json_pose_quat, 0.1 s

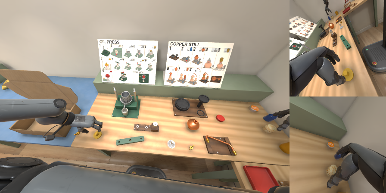R 472 -746 118, 0 0 -100, 85 -52 0, 91, tips 16 -7 124, 28 100 125, 6 101 125, -13 41 66. L 309 337 85, 0 0 -100, -35 94 0, 52, tips 17 -12 124, 27 -81 125, 6 -81 124, -13 -40 67. Base. Camera 127 9 645, 65 8 -76, 12 -99 0
{"right": {"position": [0.472, -0.746, 0.118], "rotation": [0.002, 0.873, 0.488, -0.001], "gripper": 0.091, "thumb": [0.016, -0.007, 0.124], "index": [0.028, 0.100, 0.125], "middle": [0.006, 0.101, 0.125], "ring": [-0.013, 0.041, 0.066]}, "left": {"position": [0.309, 0.337, 0.085], "rotation": [0.002, 0.176, -0.984, 0.000], "gripper": 0.052, "thumb": [0.017, -0.012, 0.124], "index": [0.027, -0.081, 0.125], "middle": [0.006, -0.081, 0.124], "ring": [-0.013, -0.040, 0.067]}, "base": [0.000, 0.000, 0.000]}

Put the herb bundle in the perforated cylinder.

{"right": {"position": [0.469, -0.771, 0.108], "rotation": [0.003, 0.879, 0.476, -0.001], "thumb": [0.017, -0.007, 0.124]}, "left": {"ring": [-0.013, -0.040, 0.068]}}
